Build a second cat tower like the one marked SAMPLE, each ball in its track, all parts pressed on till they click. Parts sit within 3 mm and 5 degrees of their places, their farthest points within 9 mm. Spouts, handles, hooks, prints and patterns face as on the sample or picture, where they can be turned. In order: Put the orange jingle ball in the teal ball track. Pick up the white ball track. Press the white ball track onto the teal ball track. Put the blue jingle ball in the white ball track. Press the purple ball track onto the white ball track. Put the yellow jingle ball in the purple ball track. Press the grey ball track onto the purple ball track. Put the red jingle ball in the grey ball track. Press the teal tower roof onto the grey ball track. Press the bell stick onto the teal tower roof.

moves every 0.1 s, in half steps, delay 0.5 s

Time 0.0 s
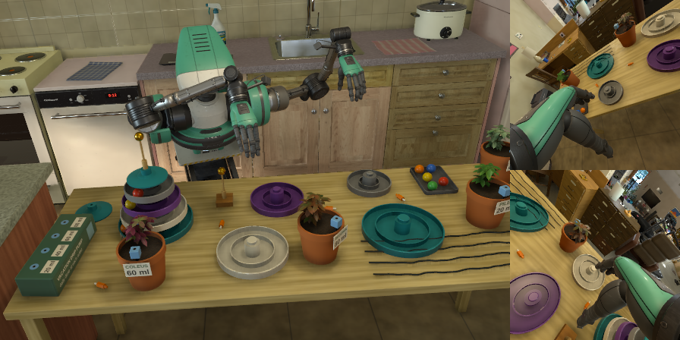C531 R487665565501600500528500404096t515488623i521606624m504606625r487607622l472604602e399645593 L577660656500600500470501595096t515512623i521394624m504394625r487393622l472396602e556679726

hold
R499494502 L499494502
R499482504e498484506 L499484504e507498489
R499468504498500499500e497468512 L499470504498500499500e509488488
R498454506e495452517 L497458505e508470494
R497452505e497448518 L497452505e505460495
R499444502e499444520 L498444501e506452493
R500448500500500500500e501446521 L500446500500500500500e505450497
R500454500e499450518 L501454498e501454502
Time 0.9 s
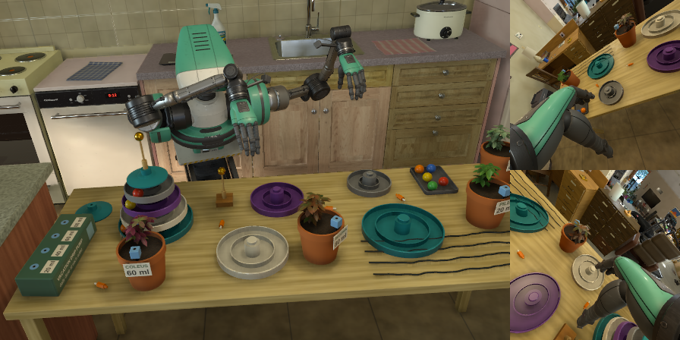C531 R487662565501600500528500404096t515488623i521606624m504606625r487607622l472604602e399644593 L578657657500600499470501595096t515512623i521394624m504394625r487393622l472396602e557679725

R500456500e500452516 L500456500e501456504
R500456500e500452516 L498456499e498454506
R500458500e500452516 L498458499e498454508
R501456498e500452516 L500456500e498452508
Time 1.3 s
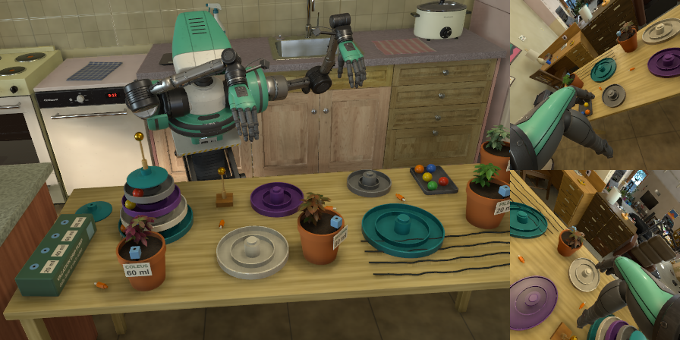C531 R486650566501600499528499404096t515488623i521606624m504606625r487607622l472604602e398632598 L577646658500600498470502595096t515512623i521394624m504394625r487393622l472396602e559671723

R501456498e502452517 L501454498e498452506
R501460498e500454515 L501458498e498454506
R501462498e500456515 L501460498e498456506
R500460498e502456515 L500460498e499456504
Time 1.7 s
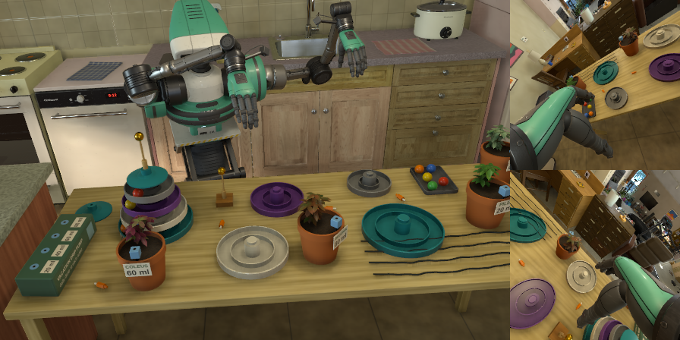C531 R486641566501600499528499404096t515488623i521606624m504606625r487607622l472604602e399621602 L577636658500600498470502595096t515512623i521394624m504394625r487393622l472396602e559660723

R500466500e501462513 L500464498e499462504
R500470498e501466511 L500468498e500464502
R500470498502500500500e502466509 L500468498e500466500
R500474498e500464508 L499472498502500500500e497468503
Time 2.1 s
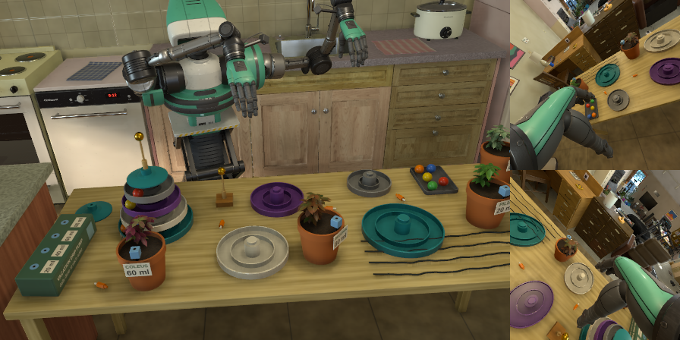C531 R487631566501600499528499404096t515488623i521606624m504606625r487607622l472604602e399611605 L577626657500600499470501595096t515512623i521394624m504394625r487393622l472396602e558649725

R500484498e499474506 L499484498e500480500
Le500496498
R500504498
hold
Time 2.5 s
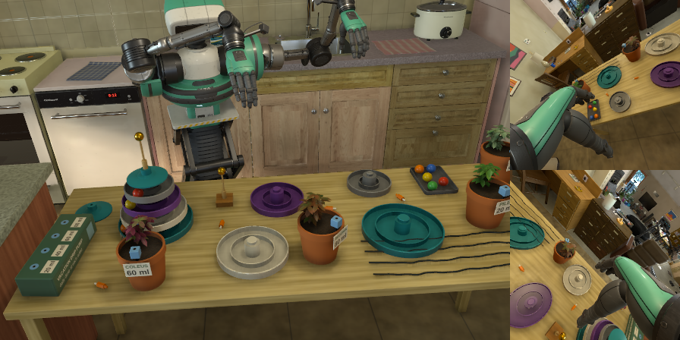C531 R487624565501600499528499404096t515488623i521606624m504606625r487607622l472604602e400602608 L577619657500600499470501595096t515512623i521394624m504394625r487393622l472396602e558641725

hold
hold
R472494495500504500500
R444496484500510500500
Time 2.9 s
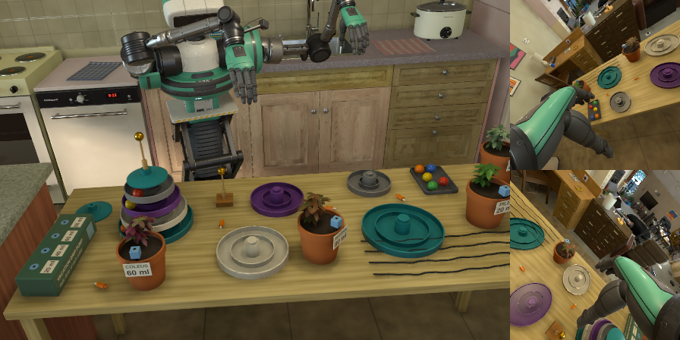C531 R487622565500600500528500404096t515488623i521606624m504606625r487607622l472604602e400597609 L577616657500600499470500595096t515512623i521394624m504394625r487393622l472396602e558636726

R419498471500514500500
R404498465500518500500
R396500463500518500500
R398500463500518500500
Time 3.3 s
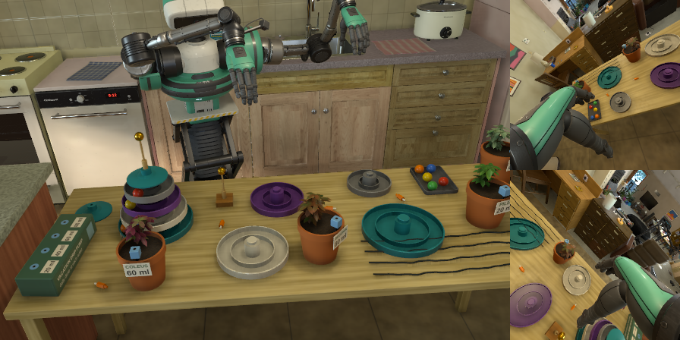C531 R486622565500600500528500404096t515488623i521606624m504606625r487607622l472604602e400597609 L577616656500600499470501595096t515512623i521394624m504394625r487393622l472396602e558636725

R400500462500518500500
R398500461502520500500
R399502459502520500500
R399502459500518502500
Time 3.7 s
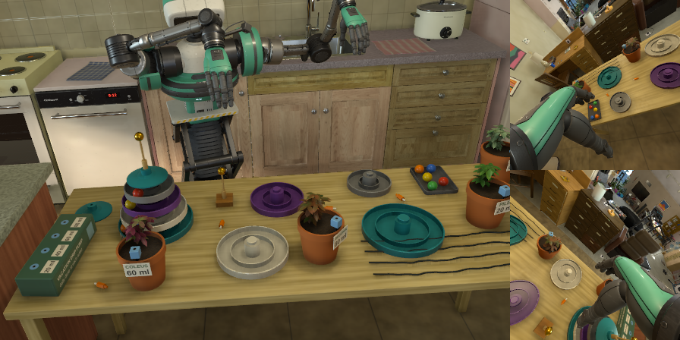C531 R468622558501600500517500401096t515488623i521606624m504606625r487607622l472604602e387598607 L577616656500600499470501595096t515512623i521394624m504394625r487393622l472396602e558636725

R399502459500518502500
R399500459500518500500
R399498459500518500500
R399498459500518500500
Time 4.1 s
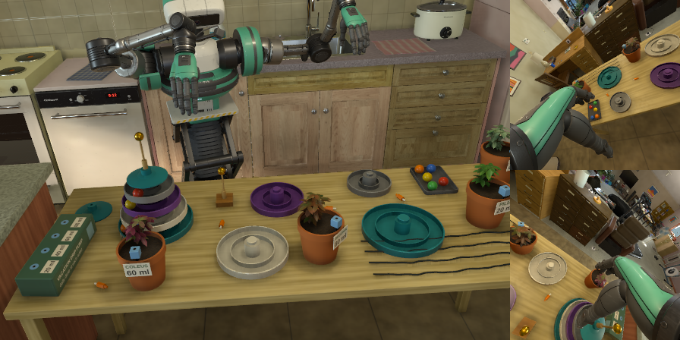C531 R446622550501600500503500400096t515488623i521606624m504606625r487607622l472604602e371600607 L577616657500600499470501595096t515512623i521394624m504394625r487393622l472396602e558636725

R401498460500518502500e463502515
R401498460500520502500
R401496460500520500500
R399498459500518500500
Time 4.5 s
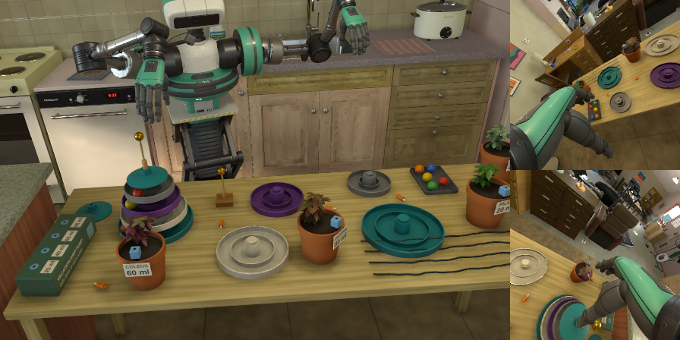C531 R424623541501600500489500401096t515488623i521606624m504606625r487607622l472604602e359603609 L577616656500600499470501595096t515512623i521394624m504394625r487393622l472396602e558636725

R399496459500518500500
R401496458500518500500
R403498459500518502500
R407500461500518502500
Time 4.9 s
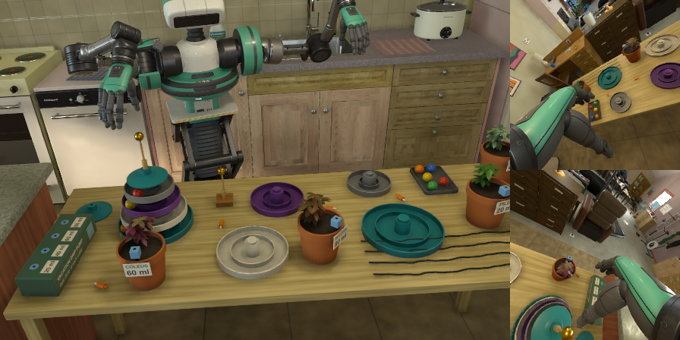C531 R402622532501600500475500403096t515488623i521606624m504606625r487607622l472604602e351604612 L577616656500600499470501595096t515512623i521394624m504394625r487393622l472396602e558636726

R425504470498514501500
R447508480498510500500
R472506489500506500500
hold
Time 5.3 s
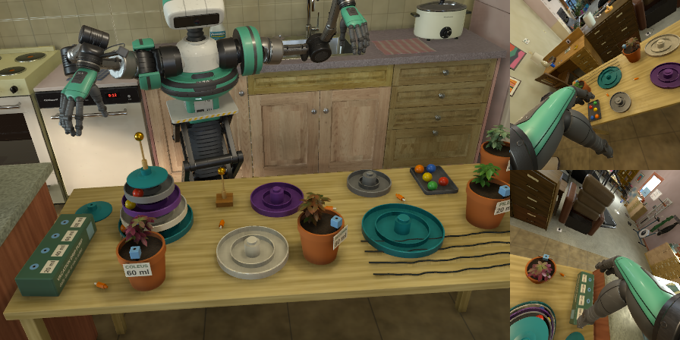C531 R379622523501600500462501408096t515488623i521606624m504606625r487607622l472604602e347606613 L577616656500600499470501595096t515512623i521394624m504394625r487393622l472396602e558636726

hold
hold
hold
hold
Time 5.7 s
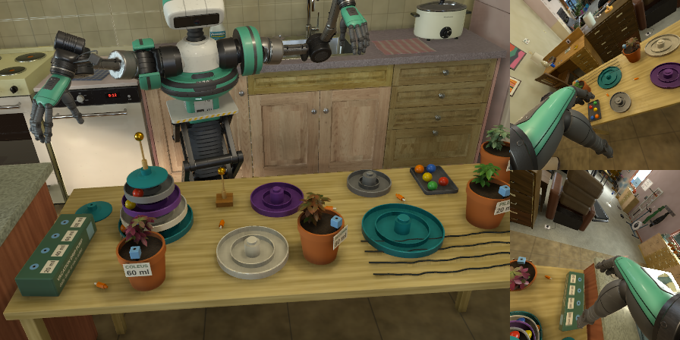C531 R365623518501600500453501412096t515488623i521606624m504606625r487607622l472604602e346607613 L577616656500600499470501595096t515512623i521394624m504394625r487393622l472396602e558636726

hold
Li501500500r500508501l500501501
Li502500500m501500500r500538496l502520507
Lm502500500r502562471l505552498
Li502500500r502552451l507562471
Lr503524452l505539452
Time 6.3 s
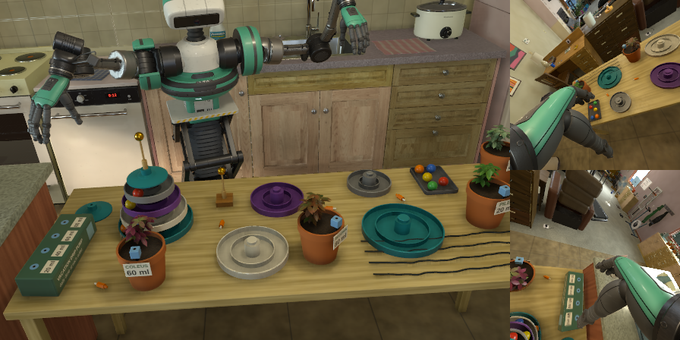C531 R364623517500600500453500412096t515488623i521606624m504606625r487607622l472604602e347607613 L577616656500600499470501595096t515512623i521394624m504394625r487393622l472396602e558636726

Ll502512465
Ll500499484
hold
Lr500500499l500499497
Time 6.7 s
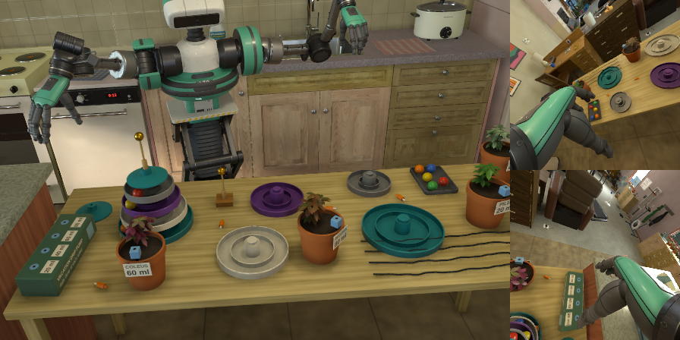C531 R365623517500600500453500412096t515488623i521606624m504606625r487607622l472604602e347607613 L577616656500600499470501595096t515512623i523394624m505394625r488448604l475437606e558636726

Ri501500500r500492501l500499501
Ri502500500m501500500r500462496l502480507
Rm502500500r502438471l505448498
Ri502500500m502500500r502448450l507438471
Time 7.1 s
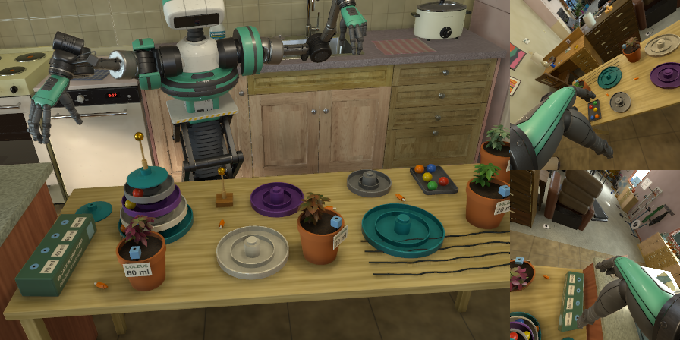C531 R365623517500600500453500412096t515488623i521606624m504606625r487607622l472604602e347607613 L577616656500600499470501595096t515512623i524395624m506394625r490460567l479461562e558636726

Rr503476452l505461452
Rl502488465
Rl500501484
hold
Rr500500499l500501497 B501502500
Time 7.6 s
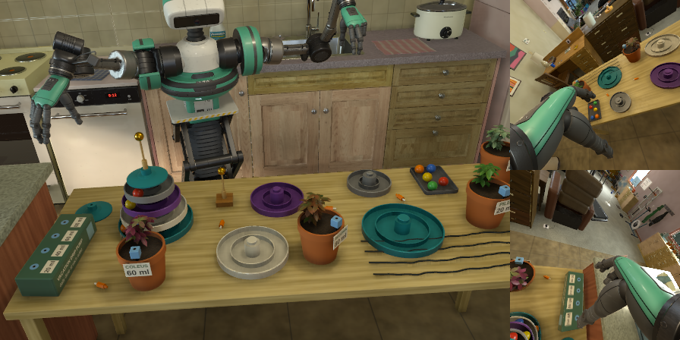C531 R365623517500600500453500412096t515488623i523605624m505606625r487564615l474578609e347607613 L577616656500600499470501595096t515512623i524395624m506394625r490460566l478461560e558636726

B504508500
B509517500
B513526499
B517534499
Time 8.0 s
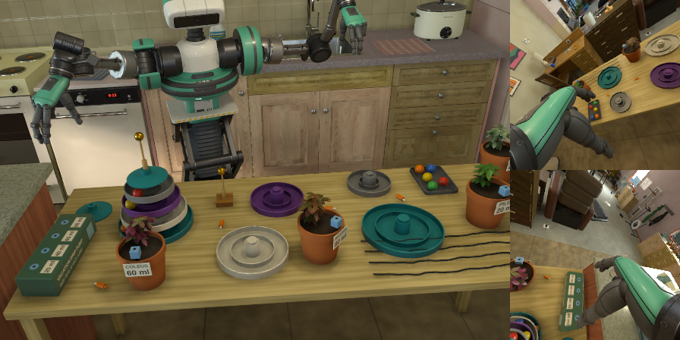C531 R365623517500600500453500412096t515488623i524605624m506606625r490540567l479538563e347607613 L577616656500600499470501595096t515512623i524395624m506394625r490460566l478461560e558636726

B521541499
B525547499
B527551499
B529555499
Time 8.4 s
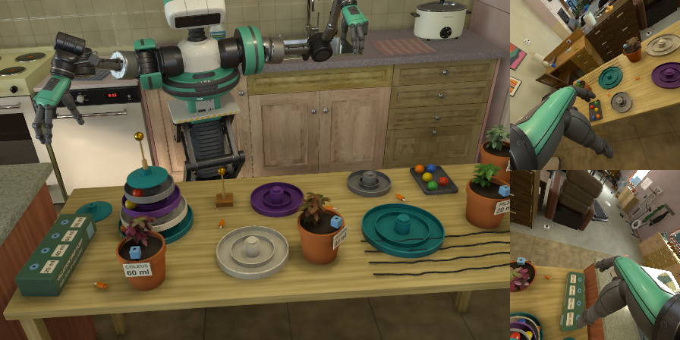C531 R367623517501600500453501412096t515488623i524605624m506606625r490540566l478539560e350607612 L580615656500600499470501595096t515512623i524395624m506394625r490460566l478461560e562636725

B530559499
B531561499
B531561499
L502500500 B531559499
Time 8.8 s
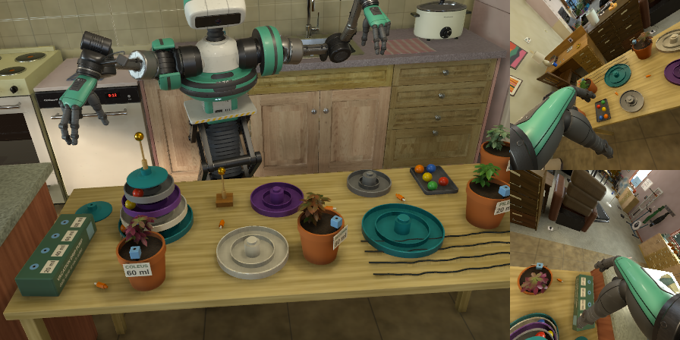C531 R387623514501600500453500412096t515488623i524605624m506606625r490540566l478539560e369607609 L600616652500600499470501595096t515512623i524395624m506394625r490460566l478461560e581636721

B529557499
B527553499
B525548499
B522542499
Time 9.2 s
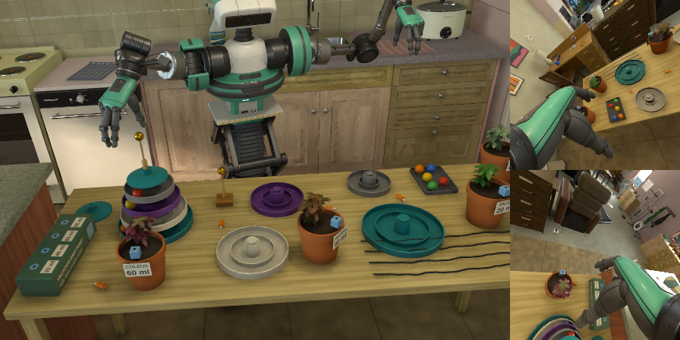C531 R414623508501600500452500412096t515488623i524605624m506606625r490540566l478539560e397607604 L628616646500600499470501596096t515512623i524395624m506394625r490460566l478461560e609636715

B518536499
L494496501500500498500 B514528499
L493496502 B510519499
B506510500
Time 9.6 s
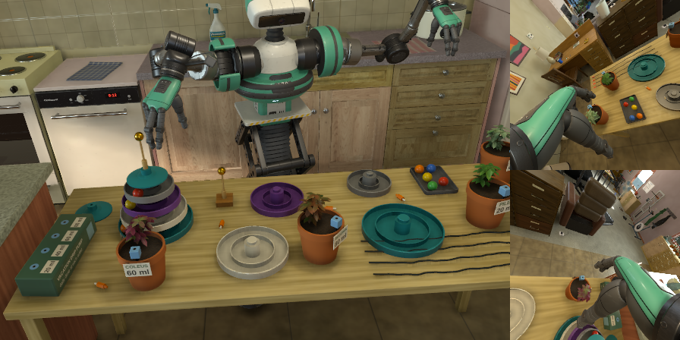C531 R442623503500600500452500412096t515488623i524605624m506606625r490540566l478539560e425607599 L656616640500600499471500596096t515512623i524395624m506394625r490460566l478461560e637636710

hold
hold
hold
hold
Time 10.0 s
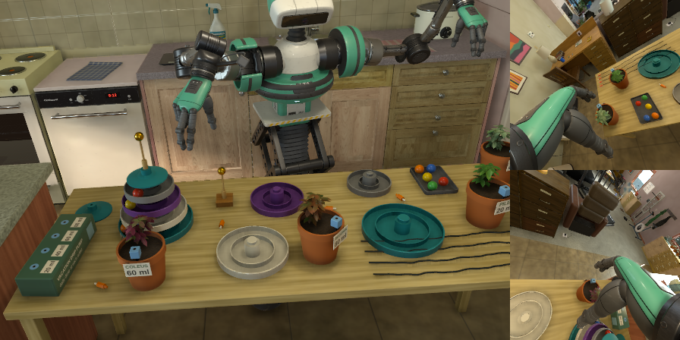C531 R460623500500600500452500412096t515488623i524605624m506606625r490540566l478539560e442607596 L674616636500600500471500596096t515512623i524395624m506394625r490460566l478461560e655636706

hold
hold
hold
hold
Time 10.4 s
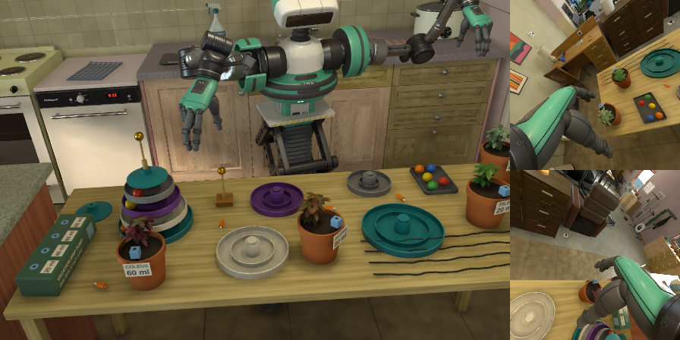C531 R461623499500600500452500412096t515488623i524605624m506606625r490540566l478539560e445607595 L676616636500600500471500596096t515512623i524395624m506394625r490460566l478461560e658636705

R507522506500496500500t500502501i500495501m500498500 L492522492502504500500t500498501i500505501m500502500
R518548509500490500500t500507501i500489501m500492500 L483550484502508500500t500493501i500511501m500508500
R526574512500484500500t500511501i500486501m500488500 L473574475504512501500t500489501i500514501m500512500
R531588516500480500500t500512501i500489500m500488500 L464588471506514499500t500488501i500512500m500512500
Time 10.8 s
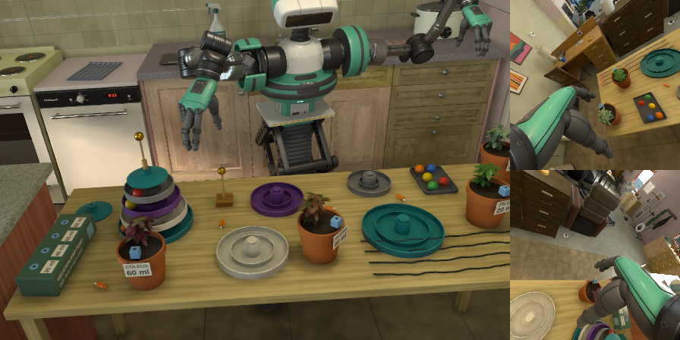C531 R462623499500600500452500412096t515488623i524605624m506606625r490540566l478539560e445607595 L676616636500600500471500596096t515512623i524395624m506394625r490460566l478461560e658636705

R533596518500480500500t500511500i500496500m500489500 L453592472506514499500t500488500i500511500m500512500
R531596518500480500500t500505500i500497500m500495500 L447590475506514501500t500488500i500504500m500512500
R531596518500480498500t500501500i500499500m500499500 L444586476504516501500t500495500i500504500m500505500e482540516
R535596519500480498500t500506500i500495500m500497500r500500499l501500499 L442586478504516501500t500495500i500503500m500505500e481532518
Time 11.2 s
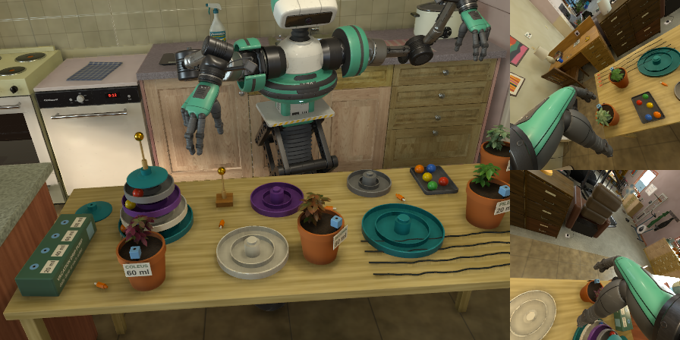C531 R463628500500600500455500411095t515491624i524599626m506603625r490540566l478539560e442609596 L675621634500600501474499597095t515509624i524401626m506397625r490460566l478461560e657639706

R536596519500480500500t500502500i500499500m500498500r499500500 L444588478506516501500i500502500m500502500e483528519
R536596519500480500500t500506500i500498500m500497500 L448590477506514501500t500485499i499506500m500508499r500500498l501500498
R536596519500480498500t500499500i500502500m500501500r500500501 L452594478506514501500t499500500i500501500m500501500r499500500l501500500
R538594520500478498500m500501500 L458596479504514501500t500502500r500500501
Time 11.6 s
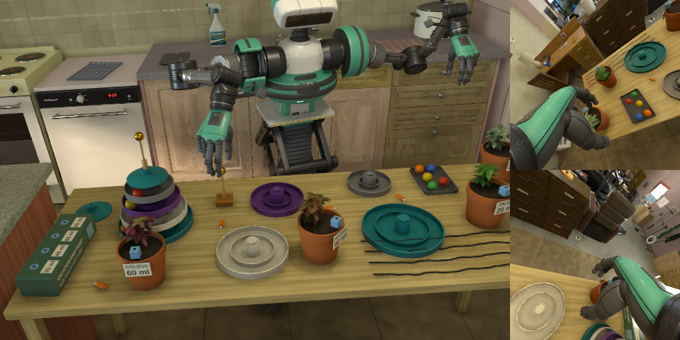C531 R471649504499600500469500405070t515504624i524589626m506589625r490540566l478539560e435617599 L665641628501600506484495599065t515494624i524415626m506413625r490460566l478461560e654650708

R531598516500478500500 L467598482504516501500r500500501
R524600512498480500500e503520497 L473600485506516501500
R515600506498480500500t500499500 L480604489506514501500
R510594502500482500500 L483606492504514501500e493502511
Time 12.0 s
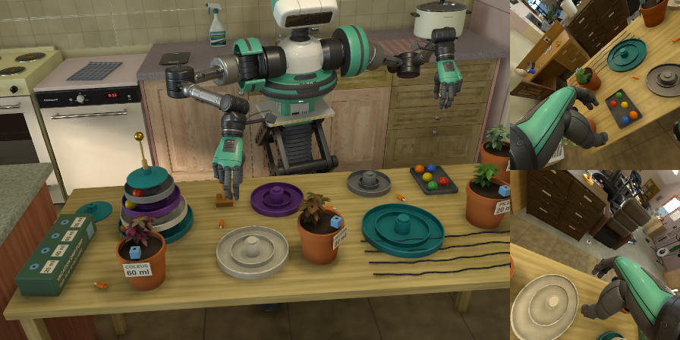C531 R478670508500600500484500401064t515508625i524586626m506587625r490540566l479539559e431624601 L653660623502599510496490599053t515486624i524418626m506419625r490460565l479461560e650656712

R503580503500486500500 L489604495504514501500e498498508
R500556502498488500500 L495598497504514501500
R500530502 L498582500502512500500
R500508500 L498558500502508500500
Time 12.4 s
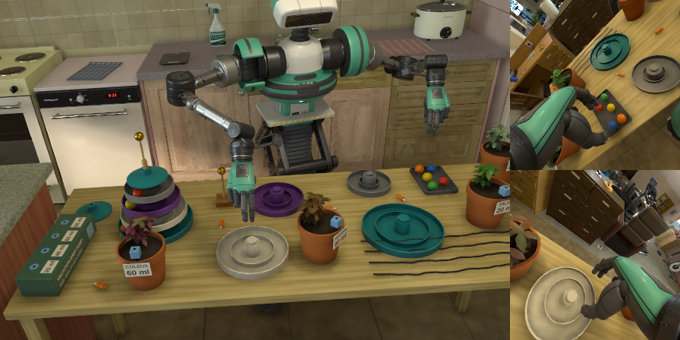C531 R485692512500600500500500400066t515507625i524588626m506588625r490540566l479539559e431629601 L646682619502599515507485599055t515488624i524418626m506418625r490460566l479461560e648659714

L500530500
L500508500
hold
hold
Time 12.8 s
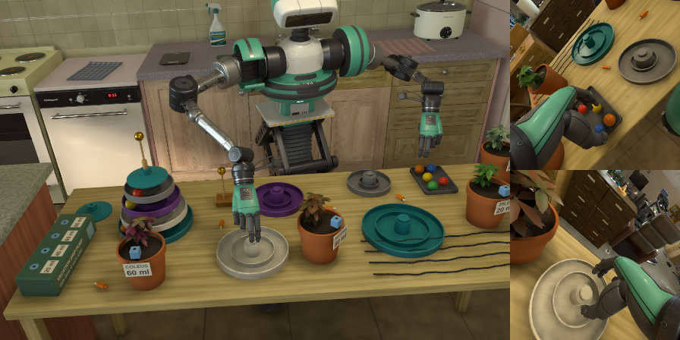C531 R486709513500600500512500401067t515506625i524588626m506588625r490540566l479539559e433634600 L643705617504598519518481596055t515488624i524418626m506418625r490460566l479461560e648659715

hold
hold
R496526501t500504500i500496500m500495500 L506522499502500499500t500494500i500505500m500505500
R493552502 L510544500
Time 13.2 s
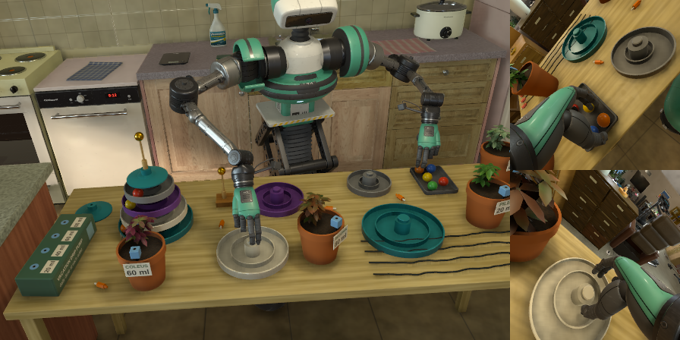C531 R486710512500600500512500401067t515506625i524588626m506588625r490540566l479539559e433634600 L643713617504598520522480596055t515488624i524418626m506418625r490460566l479461560e648659714

R495554503t500504500i500496500m500495500 L509542498502500499500i500505500m500505500
R498536500t500504500i500496500m500495500 L502530499t500496500i500506500m501505500
R500520500t500504500i500496500m500495500 L500518500t500496500i500506500m501505500
R500510502t500504500i500495500m500495500 L500508502t500496500i500506500m500505500
Rt500504500i500495500m500495500 Lt500496500i500506500m500505500
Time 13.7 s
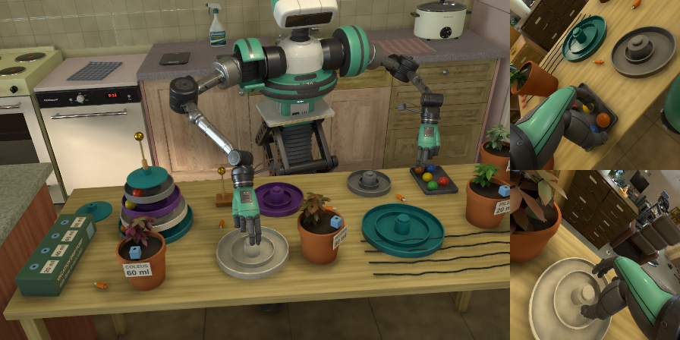C531 R486712513500600499512499401065t515507625i524587626m506587625r490540566l479539559e433635600 L644715617504598520522479595053t515487624i524420626m506419625r490460566l479461560e648659714

Rt500504500i500495500m500495500 Lt500496500i500506500m500505500
Rt500504500i500494500m500495500 Lt500496500i500506500m500505500
Rt499500500i500494500m500499500 L500500500t499500500i500501500m500505500
Ri500494500 Lt500499500i500503500m500501500
